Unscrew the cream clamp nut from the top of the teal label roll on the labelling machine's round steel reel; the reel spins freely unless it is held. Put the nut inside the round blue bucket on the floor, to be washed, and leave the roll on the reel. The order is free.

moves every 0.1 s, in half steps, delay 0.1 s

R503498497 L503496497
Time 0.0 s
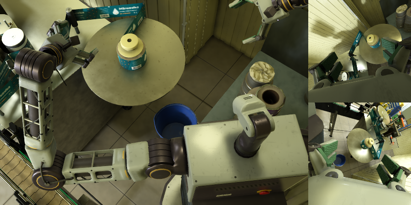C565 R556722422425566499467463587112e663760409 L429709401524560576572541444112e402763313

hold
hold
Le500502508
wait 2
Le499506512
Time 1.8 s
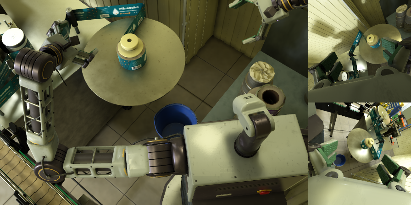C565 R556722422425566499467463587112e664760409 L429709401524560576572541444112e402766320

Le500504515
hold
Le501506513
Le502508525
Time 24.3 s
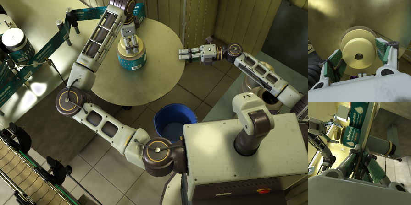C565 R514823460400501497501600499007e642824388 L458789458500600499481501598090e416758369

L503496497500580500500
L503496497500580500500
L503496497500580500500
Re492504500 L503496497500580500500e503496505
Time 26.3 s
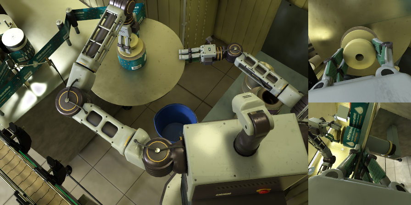C565 R514823460400501497501600499007e642823389 L457788458500600499529501596076e416758369

L505496497502418500500
Re491504502 L505496497502418500500e503498505
L507496498502420500500
L507496498501420502500
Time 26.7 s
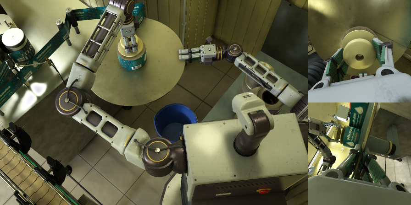C565 R514823460400501497501600499007e642823389 L457788458500600499469501595076e416758369

L506496500501418502500
L504496499504418501500
Re491504502 L504496499504420501500e501496502
L504496499501420502500
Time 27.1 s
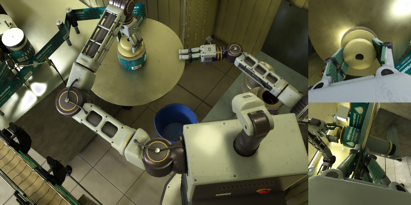C565 R514823460400501497501600499007e642823389 L457788458501600499420501560076e417758369

L504496499501418502500
L504496499501418502500
L504494499501418502500
L504494499501418504500e506494508
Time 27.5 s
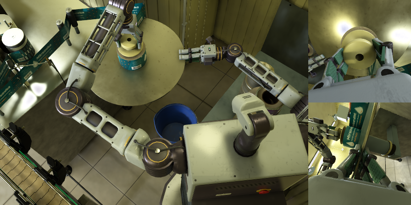C565 R514823460400501497501600499007e642824388 L458788458501600499400501503076e416758369

L504492499501420504500
L504492499501420504500
L504490499501418504500
L504490499501418504500
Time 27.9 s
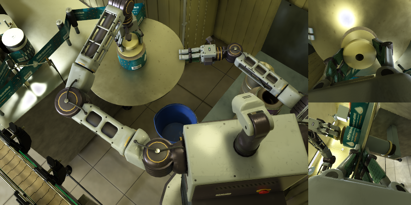C565 R514823460400501497501600499007e642824389 L458788458502600500416501446076e416758369

L504488499499418504500
L504486499499420504500e509492513
L504486499499420504500e508488510
L504484499498420501500
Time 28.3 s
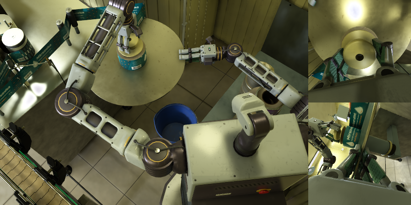C565 R514823460400501497501600499007e642824389 L458788458501600501462501407076e416758369

L505488497500424500500
L503490497502438500500
L503492497502454500500
L503492497500474500500
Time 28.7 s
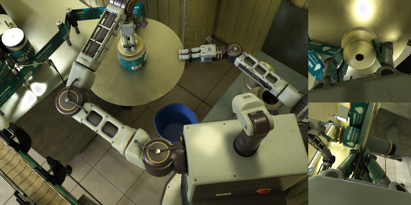C565 R514823460400501497501600499007e642824389 L458787458500600500516500401076e417757370

hold
L503494497
hold
R503490497501500502516
L503482497500496500500
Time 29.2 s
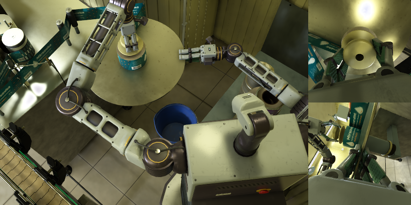C565 R514823460400501497501600499007e642824389 L458786458500600500527500404076e417757370

R505490497501500502532 L503468497500490500500
R517502496 L503450497500484500500e511480515
R535506499 L505440497502480500500e508462508
R560500501502500492500 L525434492504490499500e509458506
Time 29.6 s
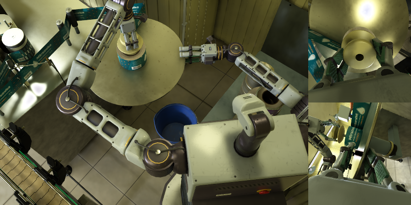C565 R515821459400500497500600499040e643824388 L458781458500600500534500406076e417755371

R580500502502500484500 L554440483507502498500e510486511
R594480512504498476500 L583460474509510496500
R598464519506496469500 L601486468510516494500
R597456525505496464500 L606510463510520494500
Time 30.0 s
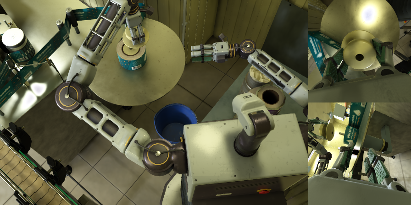C565 R530820461401510497510599501040e655817388 L468770455502600505535504407076e419750372

R594448528505496464500 L604516465510524492500
R594444528506496462500 L604520465510528492500
R592442528506496462500 L606520463511530490500e511510515
R592440528503494464500 L604520463511532490500
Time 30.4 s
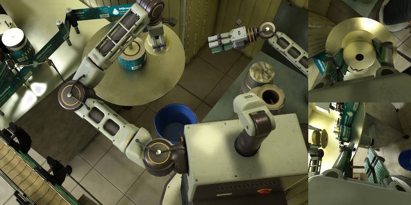C565 R551810467407537495536593506040e669800393 L490773447507599512519510402076e420753374

R590440527503494464500 L600520464513536491500
R580444525505496466500 L593526466514536493500
R569450520503496472500 L587530467514536493500
R552460515502496478500 L581538465514536493500
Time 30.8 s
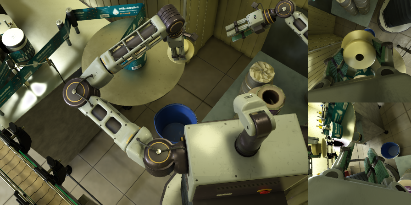C565 R570799473420559494559580511040e674786396 L512779440516597518495519402076e423756378

R536470511502496484500 L575544464516536494500
R519484505501498490500 L570554462517536496500e506526508
R506492500 L562564460517536496500e503528503
L554574458517534498500
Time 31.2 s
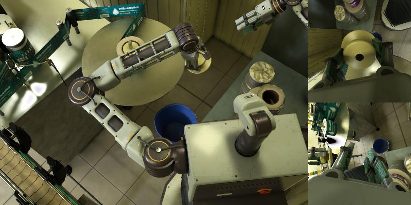C565 R578793476428569493568573513040e674780399 L529789433525594524471531410076e425761380

L546584456517534498500
L534592457517532498500
L523598458516530500500
L513602458514526502500e489540479
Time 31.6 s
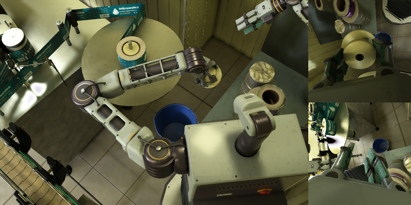C565 R579792476428569493568572513040e674780399 L539807425532590528450542424076e425770380

L504602460512520501500
L495604462510516501500
L489606462508512502500
L482606464e488538466
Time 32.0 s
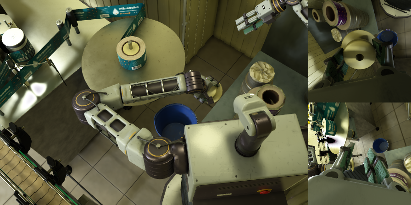C565 R578792476428569493568572513040e674780399 L541830417536588531439548437076e423779374

L477604467501500502500e490534468
L475604467500496502500e493536469
L474606466495490503500e497540470
L475604469493486502500e501540473
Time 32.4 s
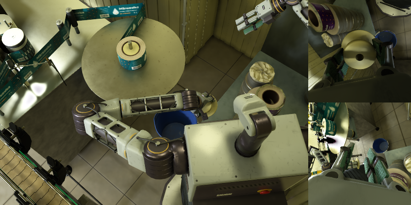C565 R578793476428569493568572513040e674780399 L538853410536588532437548439076e421788367

L476604473491482502500e505540479
L475604477489476501500e509542482
L473604483487472501500e512540485
L472604489487470501500e516542486
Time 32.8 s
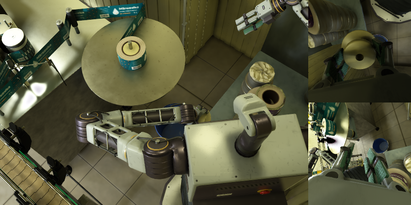C565 R578793476428569493568572513040e674780399 L533876405530590531446543427076e422797362

L472604495487468501500e521542489
L472602503487466501500e525542492
L472600511489464501500e528542495
L473598518490462499500e533542498
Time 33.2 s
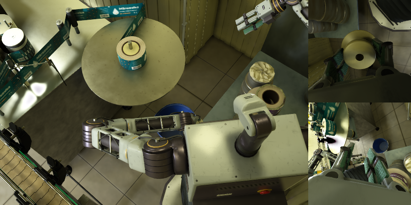C565 R578792476428569493568572513040e674779399 L527900405522593528465534413076e426806359

L473596524490464499500e537542501
L472594536492466500500e542552488
L473592543493466502500e551566472
L471588548493468502500e559566472
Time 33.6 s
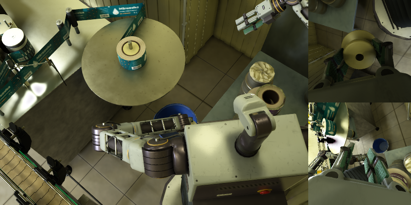C565 R578793476428569493568572513040e674779399 L521922411515596525491527404076e434816358

L472586555496472501500e567560480
L473578559498476501500e568546499
L477570558500480502500
L479558559500486500500
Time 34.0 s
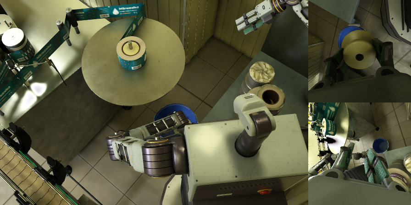C565 R578792476428569493568572513040e674779399 L515942422509597523511522403076e448829354

L482548555502492500500
L482540553502496500500
L485536550502498500500
L488528547
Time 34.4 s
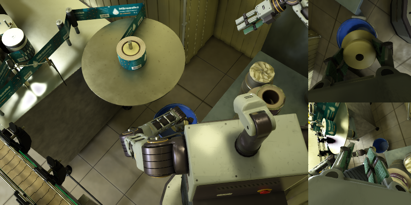C565 R578793476428569493568572513040e674779399 L511955434507597523519521404076e462833360

L490522539
L491520537502500500500
L493514529
L495508519
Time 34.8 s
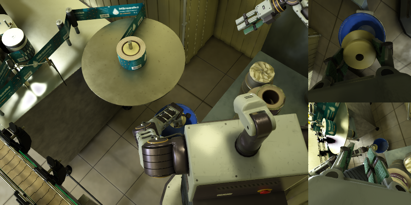C565 R578792476428569493568572513040e674779399 L509963443507597523519521404076e476833366

L494504517
L495502513
hold
L499496498
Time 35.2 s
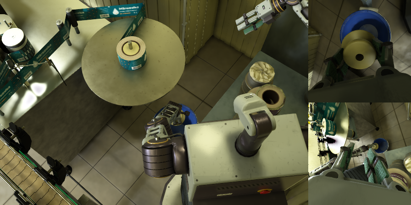C565 R578792476428569493568572513040e674779399 L508965447507597523519522404076e488831371

hold
hold
hold
hold
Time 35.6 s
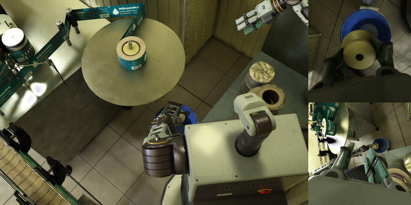C565 R578792476428569493568572513040e674779399 L508966447507597523519522404076e491831372

R497496497
R495496497
hold
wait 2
L505492497500502502500
